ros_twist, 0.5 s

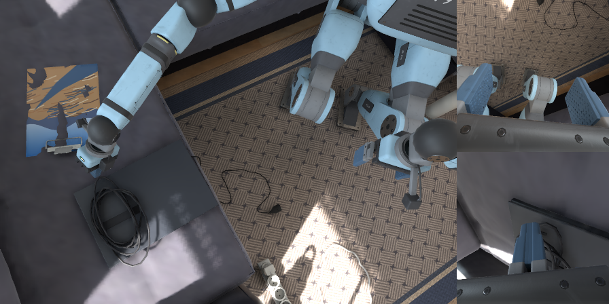R 682 -769 81, 48 -23 -85, -74 42 -53, 0. L 506 -75 317, 0 0 -100, 0 -100 0, 94. Camera 787 -438 941, -31 2 -95, -27 95 11

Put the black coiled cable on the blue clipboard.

right_twist: {linear: {x: 0.028, y: -0.073, z: -0.091}, angular: {x: -0.20, y: -0.29, z: 0.17}}
right_gripper: {position: 0.000}
left_twist: {linear: {x: 0.000, y: 0.000, z: 0.000}, angular: {x: 0.00, y: 0.00, z: 0.00}}
left_gripper: {position: 0.094}
